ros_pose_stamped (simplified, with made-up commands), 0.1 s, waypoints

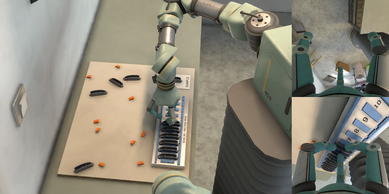R 318 -293 873, 0 8 -100, -91 42 4, 26, tips 0 -21 132, 18 11 133, -18 11 132. L 522 292 1106, 0 0 -100, 0 -100 0, 142, tips 0 82 147, 71 -41 147, -71 -41 147. Base. Camera 722 750 2113, -21 -67 -71, -95 31 -1
right_pose: {position: {x: 0.3184, y: -0.2929, z: 0.8731}, orientation: {x: -0.538, y: 0.842, z: 0.035, w: 0.023}}
right_gripper: {position: 0.0257}
right_thumb: {thumb_x: 0.0000, thumb_y: -0.0206, thumb_z: 0.1324}
right_index: {index_x: 0.0181, index_y: 0.0108, index_z: 0.1325}
right_middle: {middle_x: -0.0180, middle_y: 0.0106, middle_z: 0.1324}
left_pose: {position: {x: 0.5220, y: 0.2921, z: 1.1057}, orientation: {x: 1.000, y: 0.000, z: -0.001, w: 0.000}}
left_gripper: {position: 0.1421}
left_thumb: {thumb_x: 0.0000, thumb_y: 0.0820, thumb_z: 0.1466}
left_index: {index_x: 0.0711, index_y: -0.0410, index_z: 0.1465}
left_middle: {middle_x: -0.0711, middle_y: -0.0410, middle_z: 0.1465}
base: {forward: 0.0000, left: 0.0000, turn_left: 0.000}

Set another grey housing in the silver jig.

right_pose: {position: {x: 0.3934, y: -0.3777, z: 0.8827}, orientation: {x: -0.563, y: 0.826, z: 0.023, w: 0.013}}
right_gripper: {position: 0.0262}
right_thumb: {thumb_x: 0.0000, thumb_y: -0.0203, thumb_z: 0.1329}
right_index: {index_x: 0.0177, index_y: 0.0102, index_z: 0.1327}
right_middle: {middle_x: -0.0188, middle_y: 0.0107, middle_z: 0.1323}
left_pose: {position: {x: 0.5221, y: 0.2926, z: 1.1055}, orientation: {x: 1.000, y: 0.000, z: -0.001, w: 0.001}}
base: {forward: 0.0005, left: 0.0001, turn_left: 0.001}
